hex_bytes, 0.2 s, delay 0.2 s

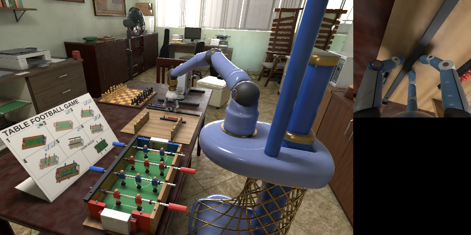R -15 591 1283, 0 100 0, -28 0 -96, 37, tips 0 -27 147, 23 14 147, -23 13 147. Base. Camera 620, 1 45 89, 100 -3 0

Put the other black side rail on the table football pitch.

803803806800800800BC6800800800800800800800800800800800800
